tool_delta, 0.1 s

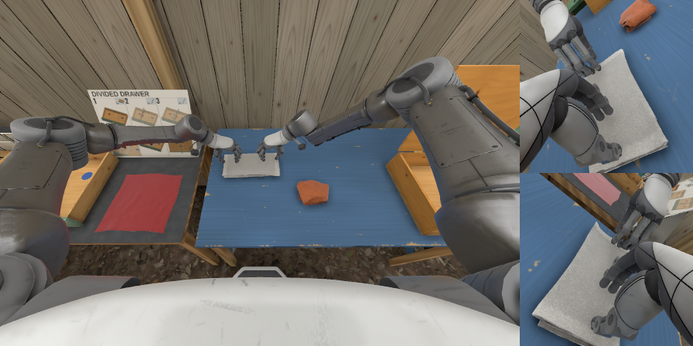R 48 624 519, -4 100 3, -100 -4 3, 43, tips 14 21 134, 25 80 136, 7 81 135, -12 81 131. L -139 624 505, 3 100 3, -98 3 -17, 43, tips 14 -21 134, 25 -80 135, 6 -81 136, -11 -81 131. Base. Head 0 55. Camera 685, 0 82 57, 100 0 0

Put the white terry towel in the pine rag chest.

R496503503503503490499t500501500i500499500m500499500r500499500 L495497502498503510499t500499500i500501500m500500500r500501500 B500500500
